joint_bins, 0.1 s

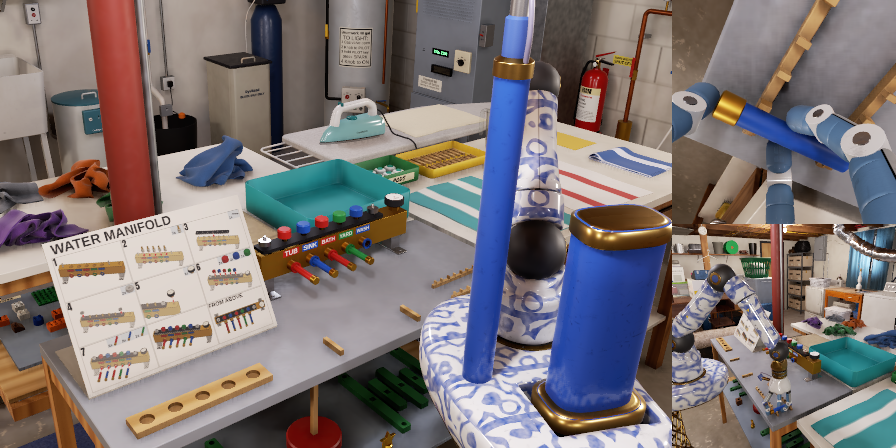R joints 20 36 -2 111 3 32 -49, 461 -162 24, 0 0 -100, 91 41 0, 38, tips 0 -55 147, 13 3 149, -13 3 148. Torso joints 579. Base. Camera -983 645 856, 88 -23 -41, -24 -97 2

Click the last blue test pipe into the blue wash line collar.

127 124 128 128 128 131 129 42 128 128 128 128 128 128 128 128 128 128 128 128 128
